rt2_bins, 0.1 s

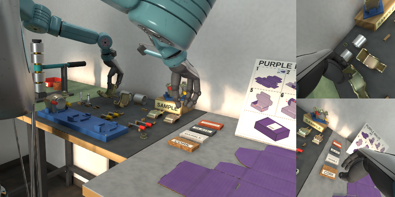R 518 -179 146, 0 1 -100, 100 0 0, 17, tips 15 31 124, 21 63 125, 4 63 125. L 569 362 76, -29 -7 -95, -92 -24 30, 8, tips 15 -32 124, 23 -55 126, 6 -55 125. Base. Camera 30 -683 335, 57 78 -25, 82 -57 6

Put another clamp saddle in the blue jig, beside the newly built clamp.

0 128 128 128 128 128 128 209 128 128 128 128 128 128 128 128 128 122 123 139 126 128 111 255 128 128 128 128 128 128 128 128 128 128 128 128
